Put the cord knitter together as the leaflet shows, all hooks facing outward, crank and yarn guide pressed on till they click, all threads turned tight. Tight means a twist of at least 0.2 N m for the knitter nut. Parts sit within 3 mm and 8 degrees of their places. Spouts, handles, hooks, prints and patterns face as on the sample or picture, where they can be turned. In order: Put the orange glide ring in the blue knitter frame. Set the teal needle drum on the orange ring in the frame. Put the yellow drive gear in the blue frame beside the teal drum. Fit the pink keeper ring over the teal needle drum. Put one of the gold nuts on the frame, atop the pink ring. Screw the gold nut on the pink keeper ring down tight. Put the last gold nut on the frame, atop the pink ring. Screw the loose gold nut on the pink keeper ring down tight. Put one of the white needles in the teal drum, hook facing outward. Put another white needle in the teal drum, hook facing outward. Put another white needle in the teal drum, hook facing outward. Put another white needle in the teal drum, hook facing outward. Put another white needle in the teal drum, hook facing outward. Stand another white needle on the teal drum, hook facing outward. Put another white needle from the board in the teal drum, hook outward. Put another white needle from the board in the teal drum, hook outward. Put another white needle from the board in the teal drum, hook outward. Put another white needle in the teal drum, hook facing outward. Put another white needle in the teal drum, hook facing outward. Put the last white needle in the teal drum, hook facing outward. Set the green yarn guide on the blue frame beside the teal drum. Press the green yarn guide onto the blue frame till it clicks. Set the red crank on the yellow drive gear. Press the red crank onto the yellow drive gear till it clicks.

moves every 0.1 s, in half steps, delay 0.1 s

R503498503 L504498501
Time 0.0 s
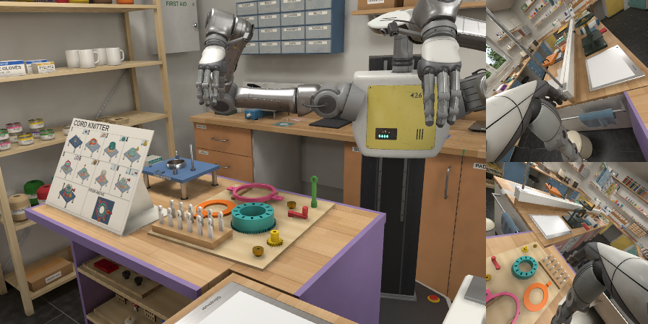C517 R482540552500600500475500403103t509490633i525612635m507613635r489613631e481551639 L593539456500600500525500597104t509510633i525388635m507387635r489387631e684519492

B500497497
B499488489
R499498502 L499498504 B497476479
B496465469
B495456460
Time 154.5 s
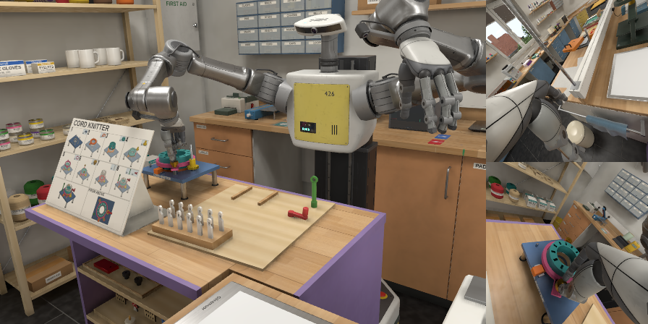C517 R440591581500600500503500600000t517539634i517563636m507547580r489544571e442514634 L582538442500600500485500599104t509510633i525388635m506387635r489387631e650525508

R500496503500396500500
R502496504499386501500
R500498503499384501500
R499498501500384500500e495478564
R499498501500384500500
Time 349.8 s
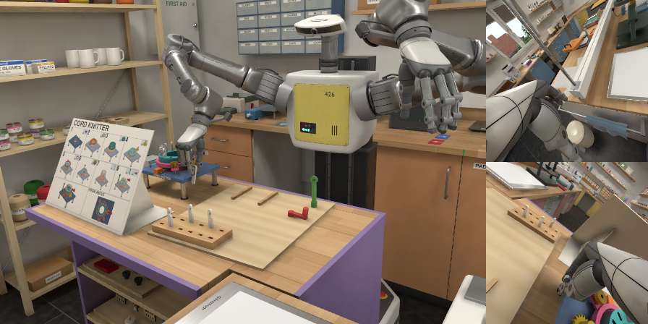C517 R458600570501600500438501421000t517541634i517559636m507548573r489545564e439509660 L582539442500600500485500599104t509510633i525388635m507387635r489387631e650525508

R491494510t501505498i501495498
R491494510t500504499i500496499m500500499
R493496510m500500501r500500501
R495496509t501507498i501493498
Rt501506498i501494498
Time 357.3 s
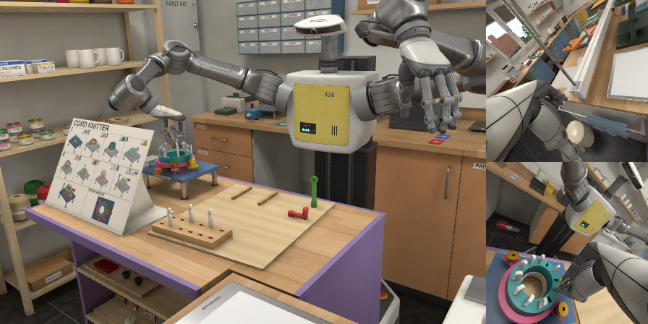C517 R442583592509600500594491533000t517540634i517559635m507547576r489544567e437515658 L582538442500600500485500599104t509510633i525388635m507387635r489387631e650525508

R501526501t501509497m500500497r500500497
R501534501t501506498i501494498m500500497r500500497
R500532503t500504499i500496499m500500498r500501498
R501522501r500501500
R503510503t500503500i500497499m500500501r500500501
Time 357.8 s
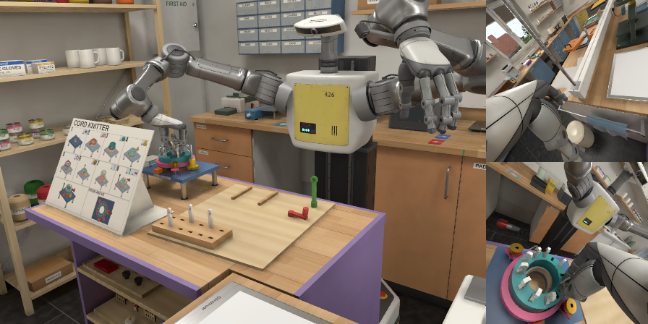C517 R442591591509600500594491533000t517541634i518559636m507547572r489545564e436518657 L582538442500600500485500599104t509510633i525388635m507387635r489387631e650525508

Rt500501500m500500502r500499502
R500510503m500500503r500499502
Ri500497499m500500503r500500502
Rt500501500i500497499r500500502
Rm500500502r500500502
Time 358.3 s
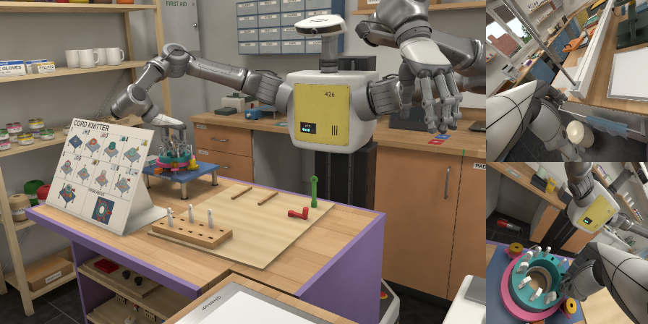C517 R442591591509600499594492533000t517541634i517560636m507547576r489544567e436518657 L582539442500600500485500599104t509510633i525388635m507387635r489387631e649525508

hold
Rr500500501
Rm500500501r500500501
hold
Rt500499500i501497499m500500501
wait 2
Rt500501500i500495499
Rt500505499i501492498m500500498r500500499
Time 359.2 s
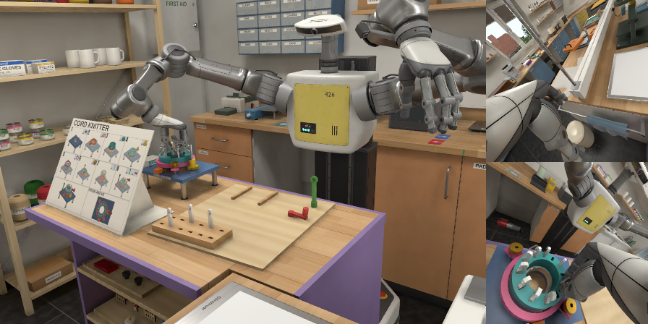C517 R442591591509600499594492533000t517541634i518560636m507547578r489544569e436518657 L582538442500600500485500599104t509510633i525388635m506387635r489387631e649525508

Rt500506499i501490497m500500497r500500497
Rt500505499i501493498m500500497
Rt500503499i501495498m500500497r500500497
Rt500502499r500501498
Rt500501500i501496499m500500499r500501500
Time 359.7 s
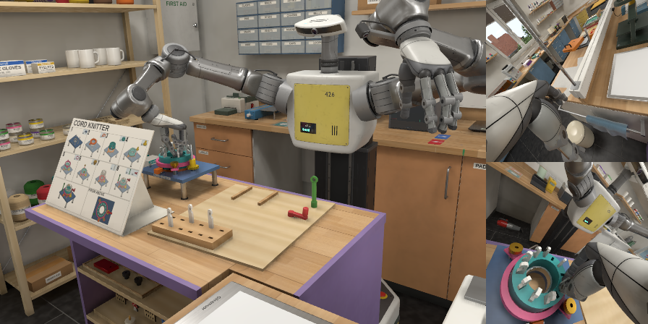C517 R442591591509600499594492533000t517541634i517559636m507547575r489544566e436518657 L582538442500600500485500599104t509510633i525388635m507387635r489387631e649525508

R502508504i500498499r500500501
R502504504500500500500t500500501i500499500m500500501
R503502503i499500500
R503500503t500499500i500501500
R502498504t500498500
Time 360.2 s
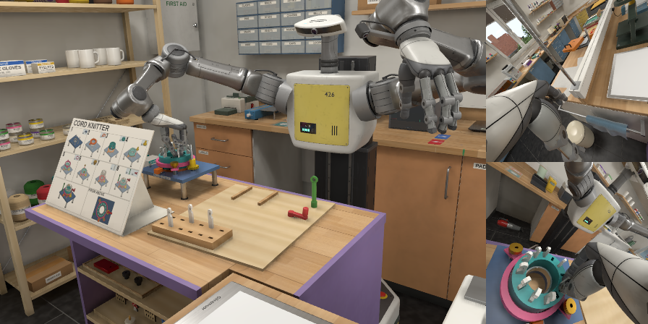C517 R442591591508600499594492533000t517541635i517561636m507547574r489544566e436518657 L582539442500600500485500599104t509510633i525388635m507387635r489387631e650525508

R500494503i500501500
R501484501t499494500i499505500
R503474503i499506500m500500502r500499502
R503468503t499497500i499504500m500499503r500499504
R501468501m500499504
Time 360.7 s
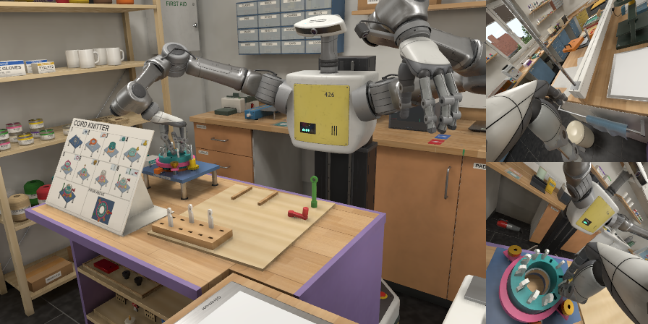C517 R442588592509600500594492533004t516536634i517565636m507547575r489544567e436517658 L582538442500600500485500599104t509510633i525388635m507387635r489387631e650525508

R501472501m500500502r500500503
R501480501m500501502
R501488501
hold
hold
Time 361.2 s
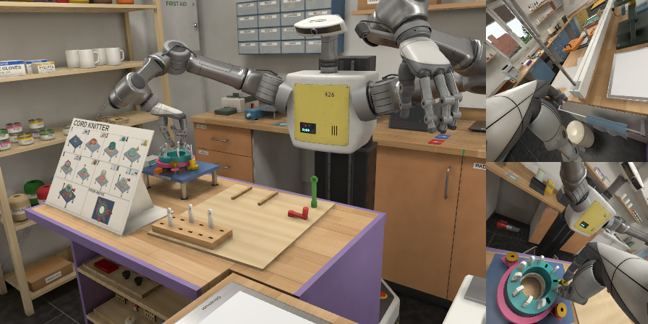C517 R442582591509600499594492533005t516535635i517566636m507547579r489543571e437515659 L582538442500600500485500599104t509510633i525388635m507387635r489387631e650525508

hold
R503500494499492501500t500501500i500499500
R506500484499480501500
R514498470496464502500e509494437
R521498454494446503500
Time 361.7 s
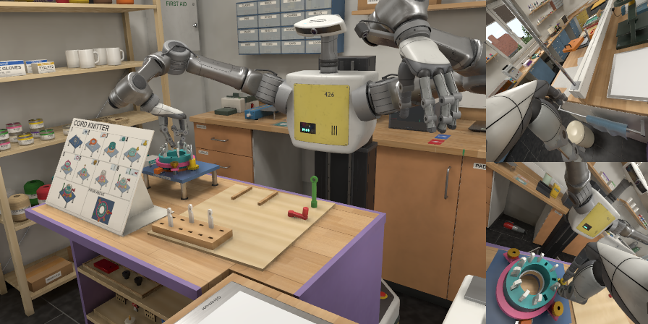C517 R443582589508600499590493543004t516536635i517565636m507547580r489543571e437515656 L582538442500600500485500599104t509510633i525388635m507387635r489387631e650525508

R524498438494428503500
R528500428494416503500
R532500424493410505500
R532498424492408506500e550488393
R531496425492406506500e556482402
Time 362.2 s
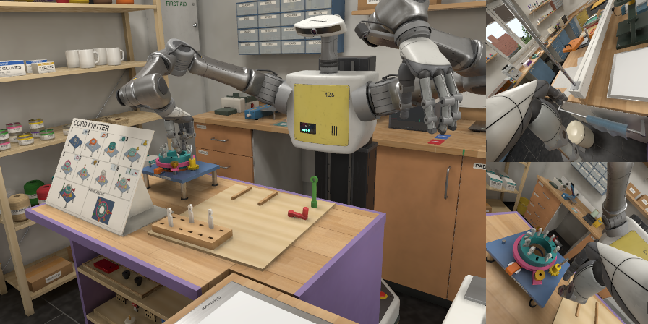C517 R450582571507600499538499592004t516536635i517565636m507547580r489543571e444514630 L582539442501600500485500599104t509510633i525388635m507387635r489387631e650525508

R532496424495406506500e566470411
R531498422495408506500e568470421
R530498424495408506500e560478438
R527498424495406506500e550484451
R527498424495406506500e544484461
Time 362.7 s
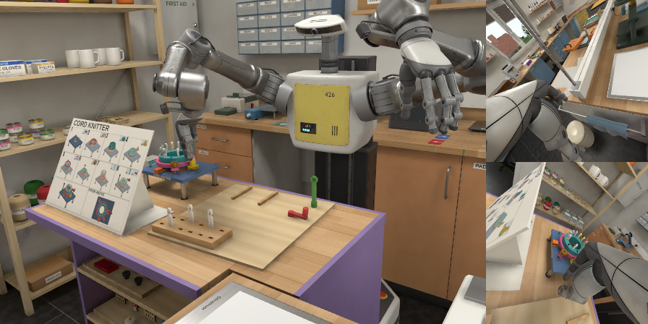C517 R458582549504600499454503589004t516536635i517565636m507547580r489543571e459507609 L582539442500600500485500599104t509510633i525388635m506387635r489387631e650525508

R530502424493406505500e536488470
R530506424493406505500e527492479
R530514424495406506500e515504484
R528522422495408506500e502514486
R528530422495408506500
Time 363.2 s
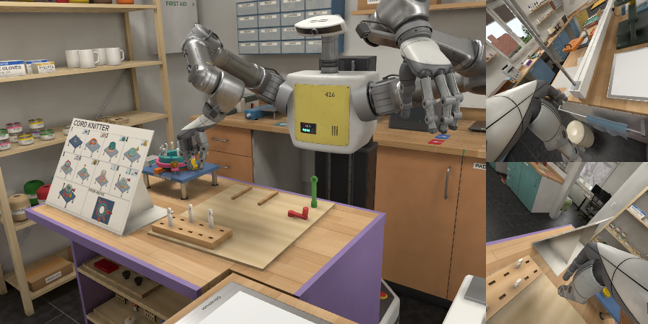C517 R466584528501600499402502522004t516536635i517565636m507547580r489543571e468504602 L582539442500600500485500599104t509510633i525388635m506387635r489387631e650525508

R528534425496406504500
R528536425496406504500
R527536427496410504500
R524532435497420503500
R521528448497434503500
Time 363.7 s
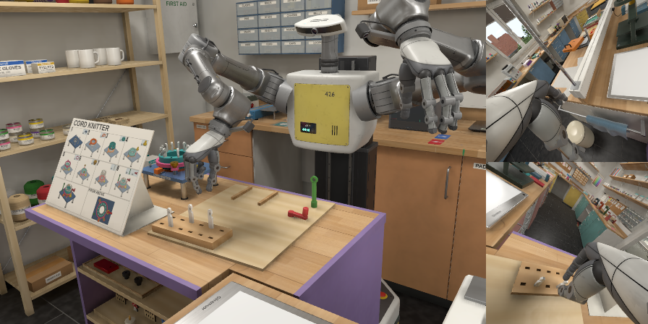C517 R473594507498600499419498442004t516536635i517565636m507547580r489543571e466511600 L582539442500600500485500599104t509510633i525388635m506387635r489387631e650525508

R513520466496454502500
R508512483497474500500
R503504494496488499500
R501502499496494499500
R499500501499498499500
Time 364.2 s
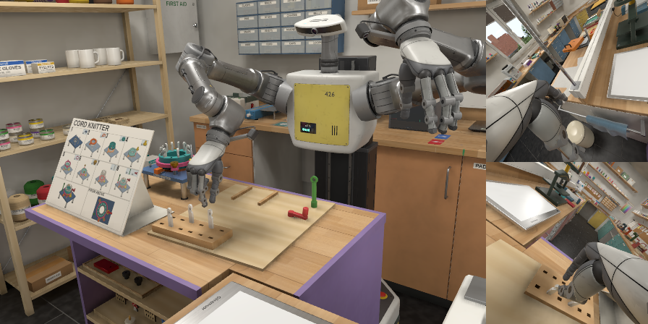C517 R475598500497600497440496420004t516536635i517565636m507547580r489543571e463517599 L582539442500600500485500599104t509510633i525388635m506387635r489387631e650525508

R500498503
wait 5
R499498504
hold
hold
hold
R500504503
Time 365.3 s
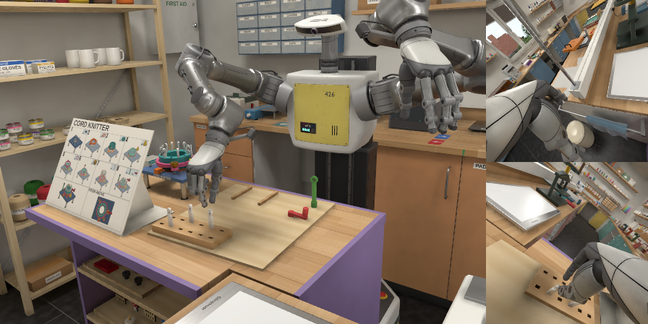C517 R475598500498600497440496420004t516536635i517565636m507547580r489543571e462518599 L582539442500600500485500599104t509510633i525388635m506387635r489387631e650525508

R500510503499498501500
R499520504
R499526504
R500522503
R500514503
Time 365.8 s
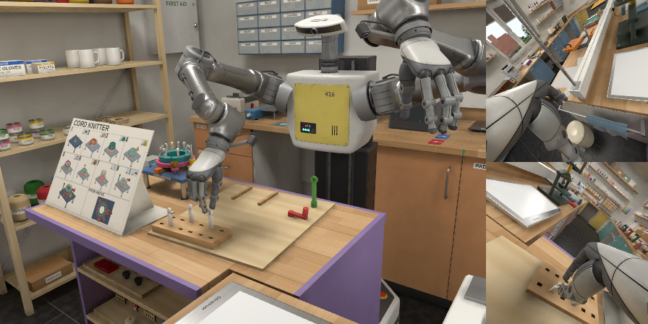C517 R475603500497600496441495419004t516536635i517565636m507547580r489543571e462520598 L582539442500600500485500599104t509510633i525388635m506387635r489387631e650525508

R500506503
hold
hold
Rt500502500i500496500
Rt501503500
Rt500506499i501493498
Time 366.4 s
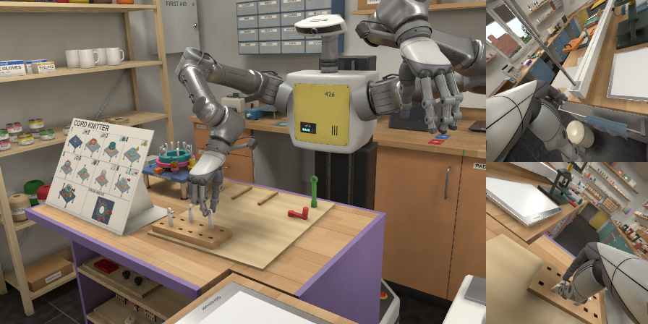C517 R475604499497600496441495419002t516537635i517563636m507547580r489543571e462521598 L582539442500600500485500599104t509510633i525388635m507387635r489387631e650525508

Rt500502500i500498499
Rt500501499i500498499
Rt500506498i501493498m500500499r500500499
Rt501511496i502488496m500500496r500500497
Rt501512496i502487496
Rt501512496i502489496m500500497r500500497
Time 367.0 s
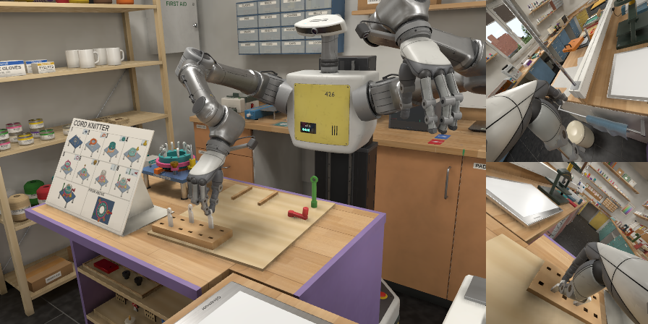C517 R475604499497600496441495419000t517540634i518558635m507547578r489543570e462521598 L582539442500600500485500599104t509510633i525388635m506387635r489387631e650525508

Rt501511496m500500497r500500497
R500492503t501511496m500500497r500500497
R500482503t501511496m500500497r500500497
R499468504t501511497m500500497r500501497
R500456506500502500500t501511497m500500497r500501497
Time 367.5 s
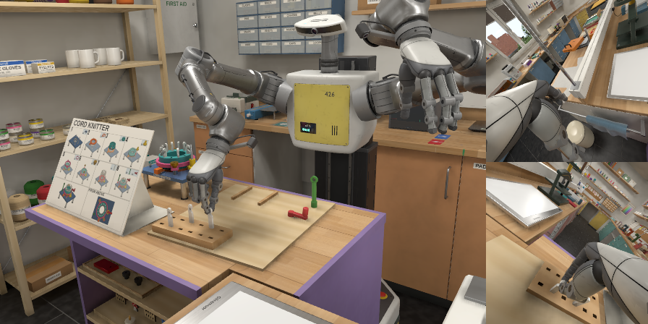C517 R475603499497600496441495419000t517541634i518558635m507548573r489544565e462520598 L582539442500600500485500599104t509510633i525388635m507387635r489387631e650525508

R499450510500508500500t501512496m500500497r500501497
R498448517499520499500t501511496m500500497r500501498e513470504
R494448530500538497500t501510497i502491497m500501498e521460503
R489446541500556497500t501509497r500502499
R487446553500574497500t501510497
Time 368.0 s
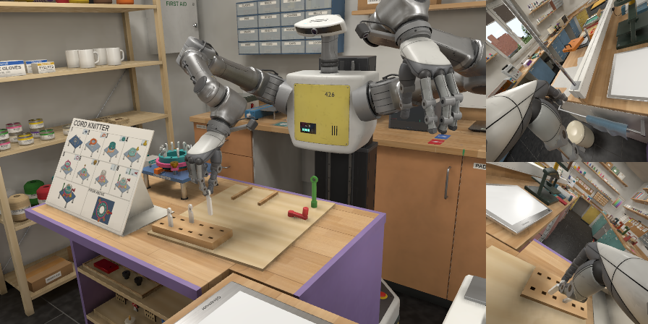C517 R475590503498600496429496430000t517541634i518558635m507548568r489545561e464511601 L582539442500600500485500599104t509510633i525388635m507387635r489387631e650525508

R484448561498586496500t501509497i501491496
R483448566498592496500t501508498i500492497
R483448569500594497500t501507498
R483448569500594497500t501510497i501490497
R484448567501594496500t501509497
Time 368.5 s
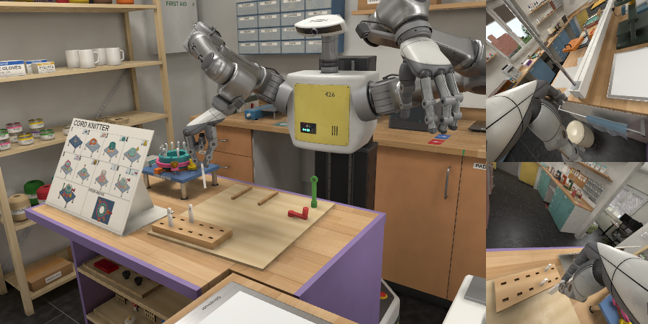C517 R471577518499600495400499500000t517541634i518558635m507549568r489547560e471502601 L582539442500600500485500599104t509510633i525388635m506387635r489387631e650525508

R481448567501594496500t501508498i501492497e512496492
R481452567501594496500t501506498i501494497e515488498
R483462569500594494500t501504499i501496499m500500501r500499501e510488501
R483472569500594494500t501503499i501497499m500499502r500499502e499494507
R480484569501594493500t501507498i501493498m500499502r500499502e479506514
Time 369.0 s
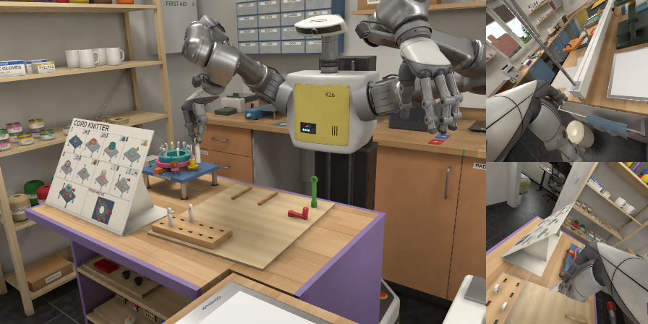C517 R466564536499600494435503576000t517540634i518558635m507549568r489547560e473497603 L582539442500600500485500599104t509510633i525388635m507387635r489387631e650525508

R481494567501594493500t501505499i501494498
R480500569501594493500t501504499i500496499
R480502569501594493500m500500501r500500501
R482500570500596492500t501503499i500497499m500500502r500499502
R482500570500596492500t501502499i500498499m500500503r500499502
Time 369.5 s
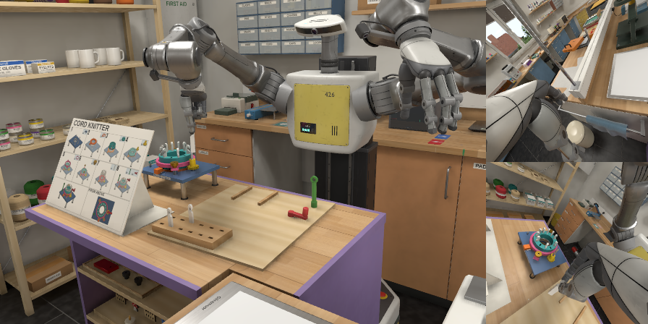C517 R462562553499600495517506598000t517540634i518559636m507548571r489546563e462499613 L582539442500600500485500599104t509510633i525388635m507387635r489387631e650525508

R482500570500594492500t501501499m500500503r500499503
R483500569500594492500t501501500i500499500m500499503
R483500569500596492500t501505499i501495499
R482500570500594492500t502510498i502491497m500500499r500500499e453522628
R482500570500594492500t501509497m500500497r500501497e459530636
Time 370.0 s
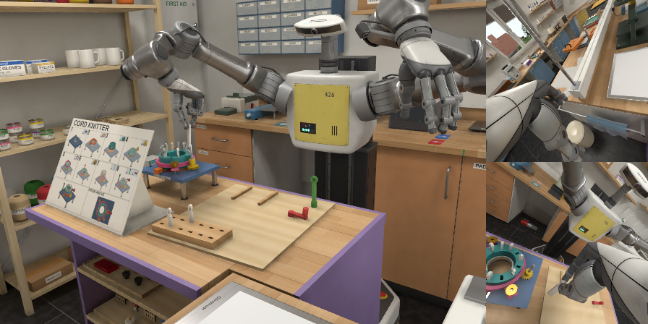C517 R457562570500600494587503550000t517540634i518559636m507547575r489544566e448500641 L582539442500600500485500599104t509510633i525388635m506387635r489387631e650525508

R483500569500594492500t501506498i501494497m500500497e468538644
R483498569500594492500t501504499i500496498m500501497e483538648
R483498569500594492500t501502499i500497499m500501499
R484500567500594492500t501506498i500494498e510544645
R486500566500592492500t502509497i502491497m500500499r500500499
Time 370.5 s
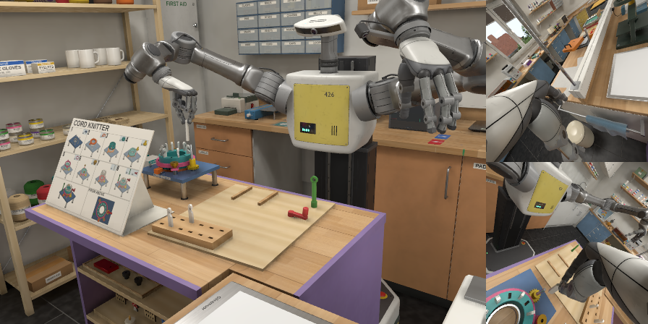C517 R452562588501600494594497466000t517540634i518559635m507548571r489545563e442508680 L582538442500600500485500599104t509510633i525388635m507387635r489387631e650525508

R486508563500588492500t502510497i502490496m500500498r500501498
R487520559500582494500t502511497i502489496
R490540546500566494500m500501498
R494552533501546496500t502511496r499500499
R496544519501526499500t502510497
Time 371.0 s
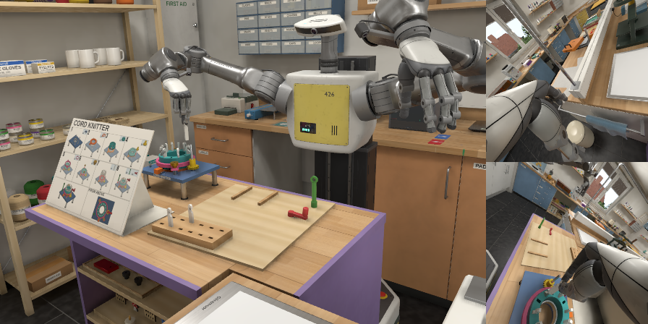C517 R448567604502600492543492410000t517541634i518558635m507548569r489546561e449522713 L582538442500600500485500599104t509510633i525388635m507387635r489387631e649525508

R500528508500510500500t501508498i501491497
R502514504500504500500t502507498i501492497
Rt502507498i501493497
R503500503t502505498i501495498
Rt502504499i501496499m500499501r501500501
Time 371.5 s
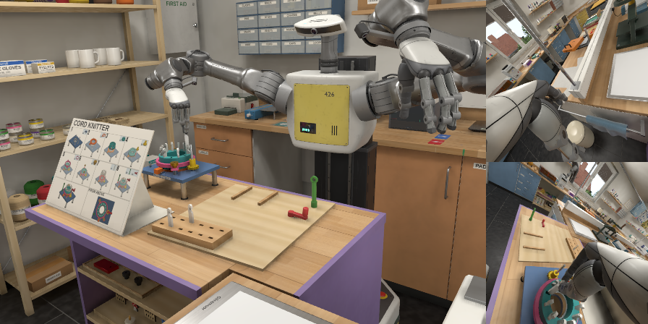C517 R448575606502600493531492405000t517540634i518558635m507549568r488546561e451526717 L582538442500600500485500599104t509510633i525388635m507387635r489387631e649525508

Rt502506498i501494498m500499502
Rt502509497i501490496m500499501
Rm500500499
Ri502491497r500500499
R503498500t502511496i502490496
